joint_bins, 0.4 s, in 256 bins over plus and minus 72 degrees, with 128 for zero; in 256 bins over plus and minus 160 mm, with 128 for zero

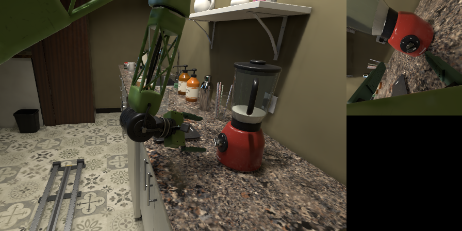R joints -7 54 143 10 -89 52, 781 53 121, 95 -4 -31, -27 -64 -72, 104. Torso joints 816. Base. Camera 355 -448 441, 49 79 -37, 86 -50 6

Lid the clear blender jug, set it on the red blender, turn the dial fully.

127 125 130 130 130 122 255 128 128 128 128
